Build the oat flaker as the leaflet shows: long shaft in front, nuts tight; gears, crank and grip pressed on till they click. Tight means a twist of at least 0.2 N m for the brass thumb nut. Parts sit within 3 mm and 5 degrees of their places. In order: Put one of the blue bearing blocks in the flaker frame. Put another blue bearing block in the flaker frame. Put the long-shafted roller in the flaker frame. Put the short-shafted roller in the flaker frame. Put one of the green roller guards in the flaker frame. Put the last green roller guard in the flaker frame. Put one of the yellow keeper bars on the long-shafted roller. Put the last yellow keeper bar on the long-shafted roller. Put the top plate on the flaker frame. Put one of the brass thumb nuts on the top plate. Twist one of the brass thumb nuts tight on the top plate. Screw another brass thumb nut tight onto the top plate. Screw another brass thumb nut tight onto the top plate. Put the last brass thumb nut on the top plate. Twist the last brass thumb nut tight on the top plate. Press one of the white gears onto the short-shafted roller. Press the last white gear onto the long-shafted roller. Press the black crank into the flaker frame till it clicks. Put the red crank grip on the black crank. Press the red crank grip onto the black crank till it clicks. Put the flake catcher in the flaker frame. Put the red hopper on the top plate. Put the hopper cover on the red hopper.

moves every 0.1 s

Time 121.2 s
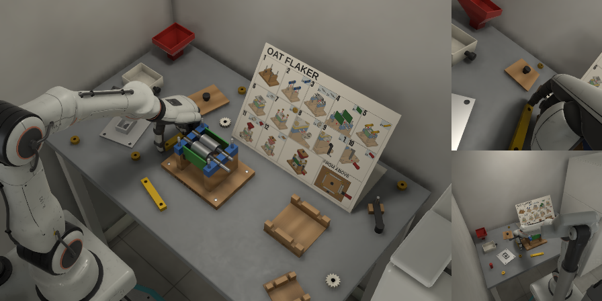C552 R462809512500600500572500569075t521500677i521631678m509561598r486557587l470556578e402686409

Rm500500496r500501496l500501497
Rm500500496r500501496l500501497
hold
Rm500501496r500501496l500501497
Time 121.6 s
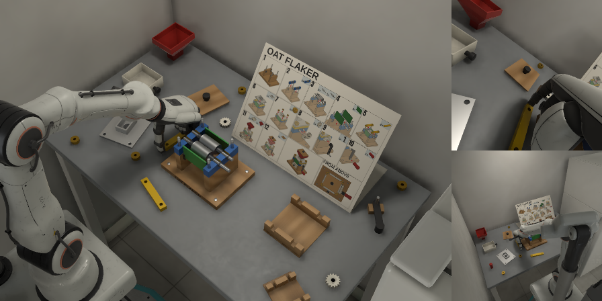C552 R462809512500600500572500569075t521500677i521631678m509561593r486558583l470558575e402686409

R500499499
R500490499
R500479499t500522501m500502498r499502499l500501499
R501466498
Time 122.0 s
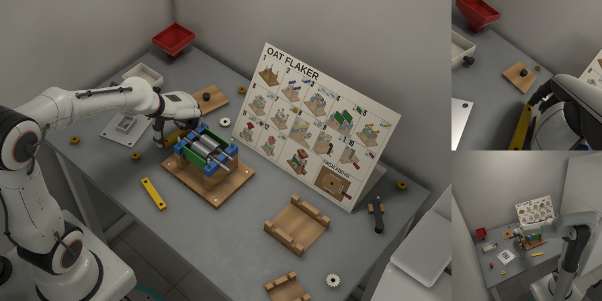C552 R462803511500600500573500569076t521500677i521631678m509563590r486559580l469559573e401685406

R503458495500499500500
R505453491500497501500r500502499
R507453486500497501500
R512457478500498501500
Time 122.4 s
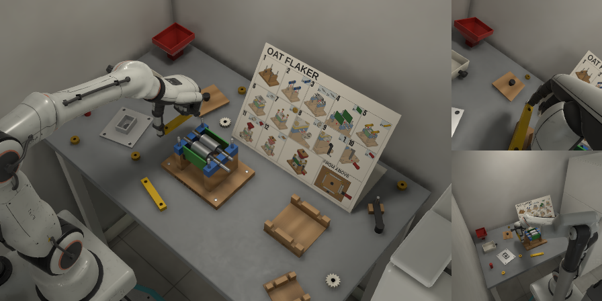C552 R465783507500600500570500571076t521500677i521631678m509564589r486561580l469559572e395686396

R517462470500498501500
R520468466500497501500
R521472465
R515483474500499500500
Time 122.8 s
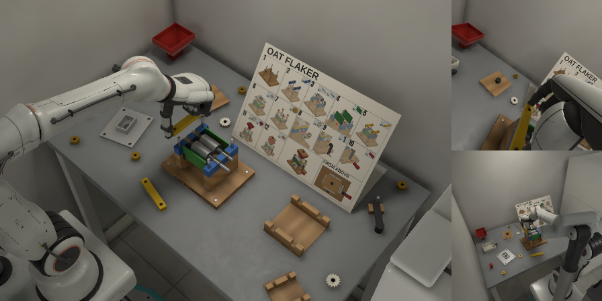C552 R473770493499600502568500573076t521500677i521631678m509564589r486561580l469559572e387687389

R509493485500499500500
R505499493
hold
hold
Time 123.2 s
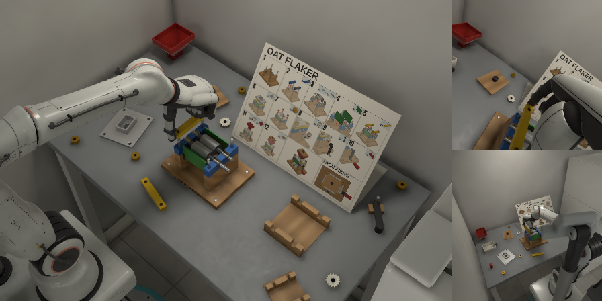C552 R474769491499600502567500574076t521500677i521631678m509564589r486561580l469559572e385687389

hold
R500501500499500500500
R500503500
R500505500499500499500
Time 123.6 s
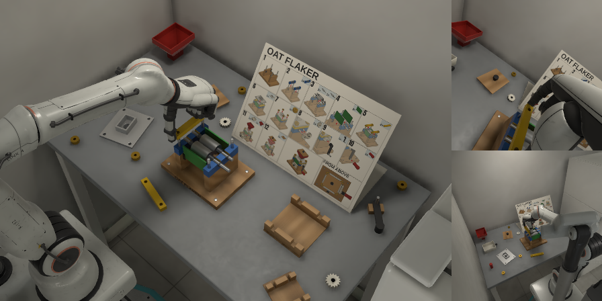C552 R474771491499600500567500574076t521500677i521631678m509564589r486561580l469559572e386687389

R500505500
R500505500
R500506499
R500506499
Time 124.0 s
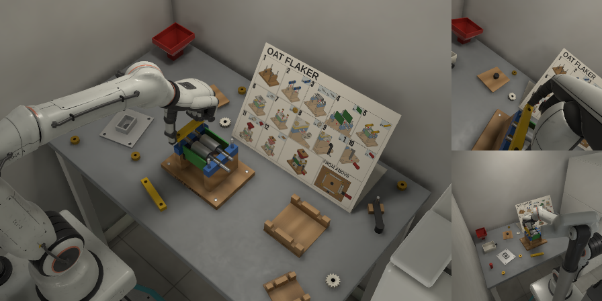C552 R474773491500600500567500574076t521500677i521631678m509564589r486561580l469559572e386687389

R500505499
R500505500
R500505500
R500505500
